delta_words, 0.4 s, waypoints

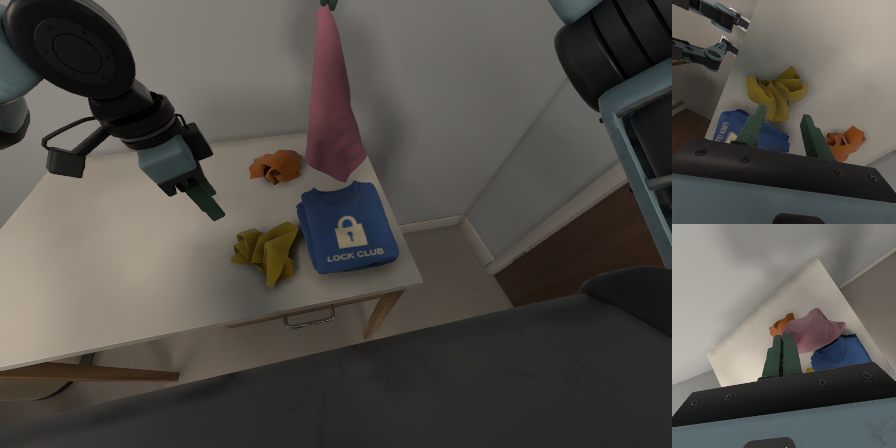R -9 74 479, -25 85 46, 93 35 -14, 2. L -204 274 244, 9 100 1, -53 4 85, 49. Base. Head -11 54. Camera 1281, 0 81 58, 100 0 0

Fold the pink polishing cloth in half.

R left 7 up 10 near 18 tipnear 11 cw 28 tipleft 16 open 1 B500500500
